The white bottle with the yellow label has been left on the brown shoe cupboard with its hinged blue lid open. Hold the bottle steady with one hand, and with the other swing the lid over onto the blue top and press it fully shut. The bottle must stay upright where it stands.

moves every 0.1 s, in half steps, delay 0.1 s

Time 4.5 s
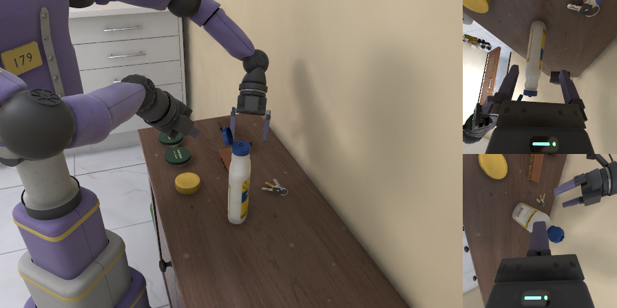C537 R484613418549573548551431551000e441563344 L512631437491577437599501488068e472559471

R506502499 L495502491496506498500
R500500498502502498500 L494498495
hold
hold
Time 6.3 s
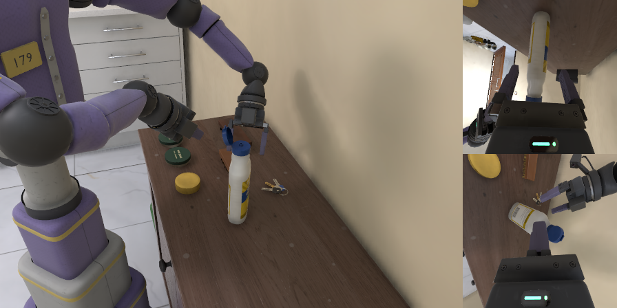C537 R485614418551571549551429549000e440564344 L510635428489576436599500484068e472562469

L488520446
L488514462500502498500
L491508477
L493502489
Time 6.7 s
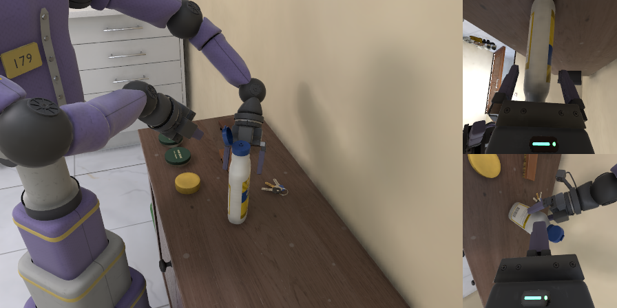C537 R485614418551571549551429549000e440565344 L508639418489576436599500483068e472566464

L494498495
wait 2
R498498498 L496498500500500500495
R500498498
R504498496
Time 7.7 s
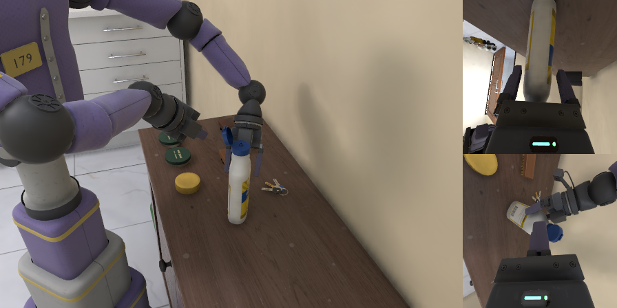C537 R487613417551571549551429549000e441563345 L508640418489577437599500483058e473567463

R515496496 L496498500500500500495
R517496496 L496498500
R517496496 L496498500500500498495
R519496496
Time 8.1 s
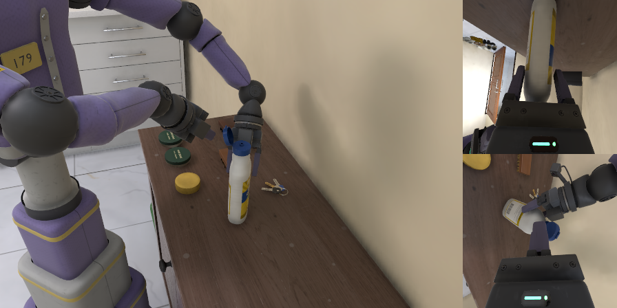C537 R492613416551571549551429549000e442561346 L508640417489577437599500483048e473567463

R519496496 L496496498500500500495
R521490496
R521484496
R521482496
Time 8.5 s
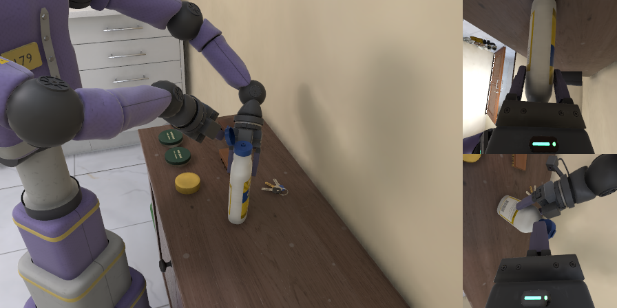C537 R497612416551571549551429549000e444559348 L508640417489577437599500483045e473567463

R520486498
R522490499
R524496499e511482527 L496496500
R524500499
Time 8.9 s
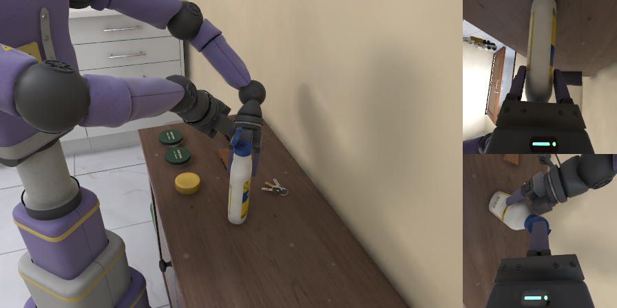C537 R504609415551571549551429549000e446554352 L508640417489577437599500483045e473567463

R520504498
R519508496
R517514494
R513518493
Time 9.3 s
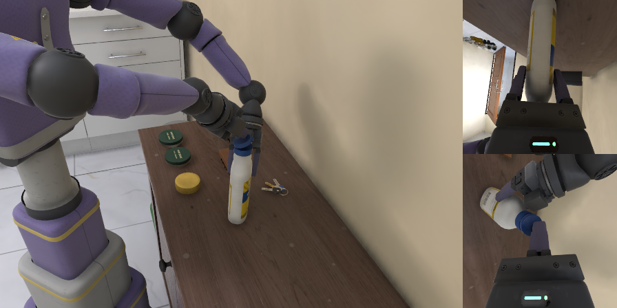C537 R510611415551571549551429549000e447555357 L508640417489577437599500483045e473567463

R507518495
R501518494
R496520496
R494518495
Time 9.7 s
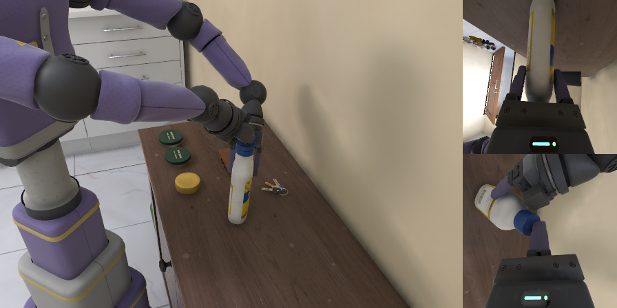C537 R512613415551570550550429549000e447557359 L509640417490577437599500484045e473567462

hold
hold
R496502496
R494486495
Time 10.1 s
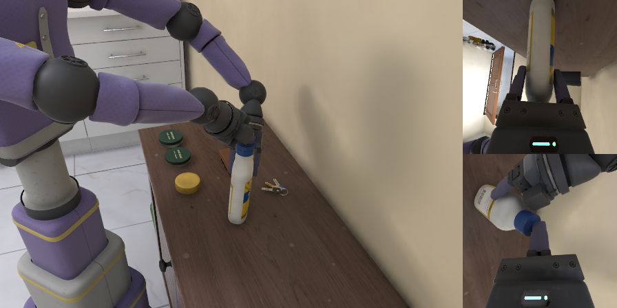C537 R512614415551570550550428549000e446558359 L509640417490577437599500484045e473567462

R491472491
R483462488
R483472490
hold
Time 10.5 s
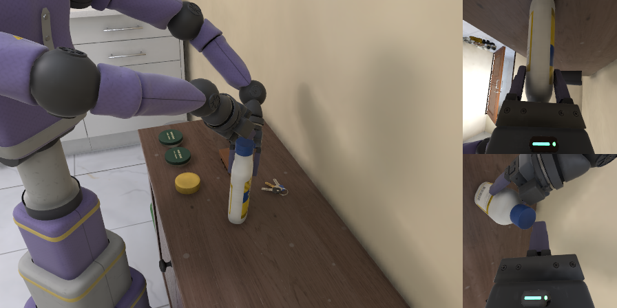C537 R512609413551571549551429549000e447553356 L509640417490577436599499483045e473567463

hold
hold
hold
R490496499
R488496499
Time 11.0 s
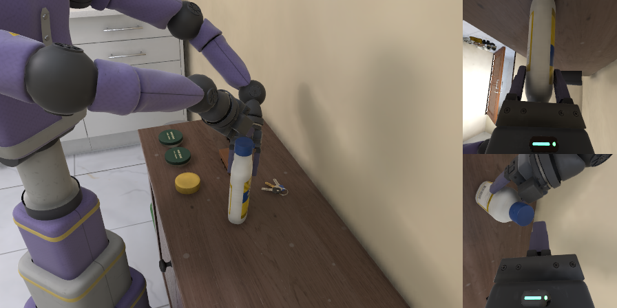C537 R511607413551571549551429549000e447552355 L508640417490577437599499483045e473567463

hold
hold
hold
R485482492500500500540 L494496499500500500523
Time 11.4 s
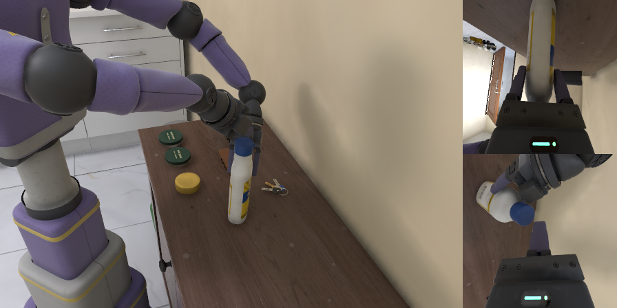C537 R511607413551571549551429549000e447552354 L508640417490577437599499483045e473567463

R476464485500500500540
R468448478500500500540
R465436472500500500540e493450457
R465432470500500500540e490446461
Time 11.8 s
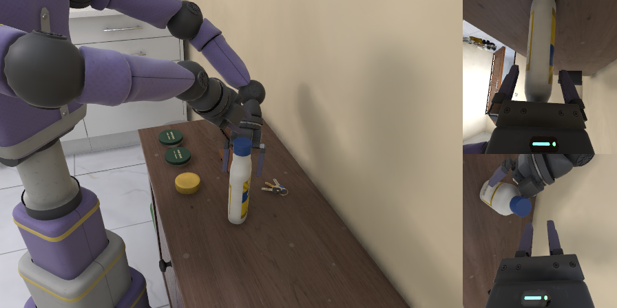C537 R506599409551571549551429549031e447546348 L508640417490577437599499483068e472567464

R467438474500500500530 L496496502
R474454483 L497492510
R481472490 L499484524
R489488495 L503472547
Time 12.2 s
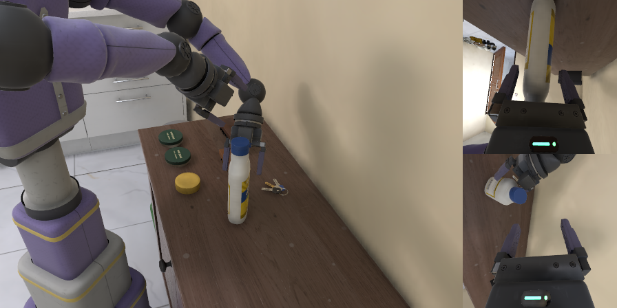C537 R501587404551571549551429549068e443535339 L509638420489577437599500483068e472566465

L507462563
R494498499 L508454571
L506454569
L504462551
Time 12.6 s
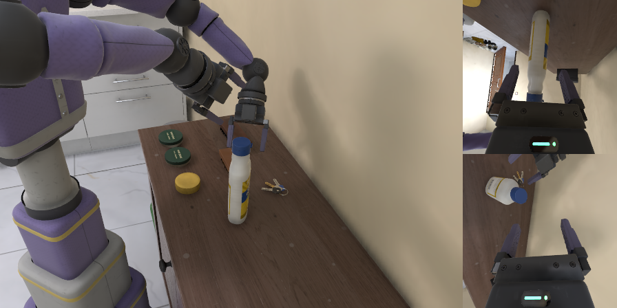C537 R501586404551571549551429549068e443535339 L511631433490577437599499483068e470562471

L501474530
L499486512
hold
hold
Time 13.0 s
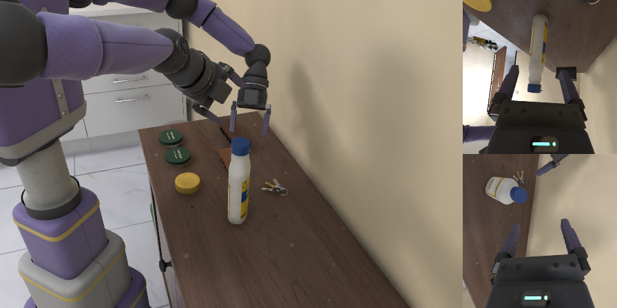C537 R501586404551571549551429549068e443535339 L512626439490577437599500483068e469559474

L494498499
hold
hold
R496500500
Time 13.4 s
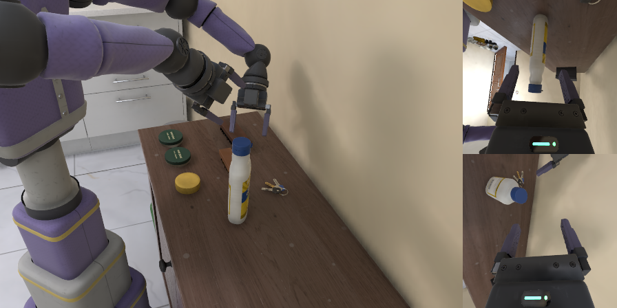C537 R501586404551571549551429549068e443535339 L512626439490577437599500483068e469559474

hold
R496500500
hold
hold
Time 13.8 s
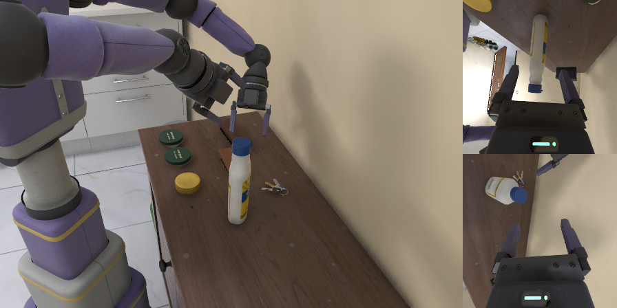C537 R501586404551571549551429549068e443535339 L512626439490577437599500483068e469559474

hold
hold
hold
hold
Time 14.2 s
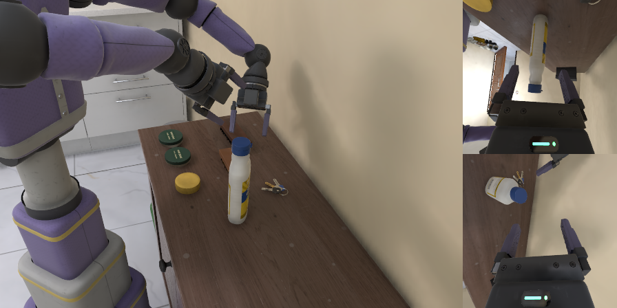C537 R501586404551571549551429549068e443535339 L512626439490577437599500483068e469559474

hold
hold
hold
hold
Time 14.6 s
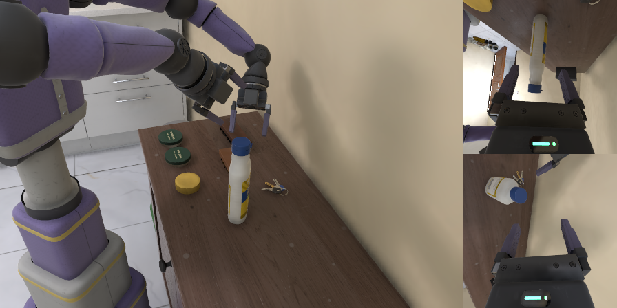C537 R501586404551571549551429549068e443535339 L512626439490577437599500483068e469559474

done
